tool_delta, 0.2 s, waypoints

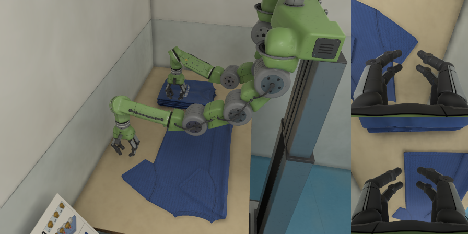R 10 957 1441, 0 100 0, 98 0 -19, 32, tips 18 -24 146, 18 24 147, -18 23 146, -18 -23 146. L -213 957 991, 0 100 0, -98 0 20, 32, tips 18 24 146, 18 -24 147, -18 -24 146, -18 24 146. Base. Camera 1130, 0 61 79, 100 -1 0

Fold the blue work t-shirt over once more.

R499500526500500500501t500500500i500500500m500500500r500500500 L500500526500500500501t500500501i500500500m500500500r500500500 B500500500
